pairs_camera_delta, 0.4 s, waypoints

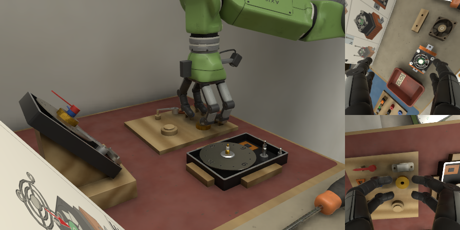R 68 11 634, 3 93 37, 47 32 -82, 36, tips 18 -26 131, 18 25 131, -18 26 131, -18 -26 130. L 312 67 148, -36 92 15, 49 5 87, 126, tips 18 74 147, 18 -74 147, -18 -74 147, -18 74 147. Camera 273, -3 -93 -37

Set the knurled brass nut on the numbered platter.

R: position x=+1 y=+8 z=+3 rotation rx=+0.0 ry=+0.0 rz=+0.2 grip=-11 thumb thumb_x=+0 thumb_y=+6 thumb_z=+0 index index_x=+0 index_y=-5 index_z=+0 middle middle_x=+0 middle_y=-5 middle_z=+0 ring ring_x=+0 ring_y=+5 ring_z=+0 | L: position x=+0 y=+0 z=+0
